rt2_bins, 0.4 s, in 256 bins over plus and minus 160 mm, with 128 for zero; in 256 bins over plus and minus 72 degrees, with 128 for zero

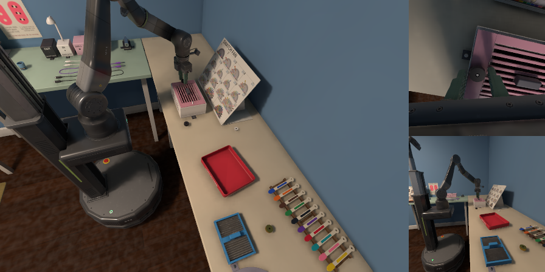R 526 149 99, 0 0 -100, 26 -97 0, 37. Base. Camera 255 -737 749, 28 56 -78, 93 -37 7

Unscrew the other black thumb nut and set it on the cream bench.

0 129 128 127 128 128 85 169 128 128 128
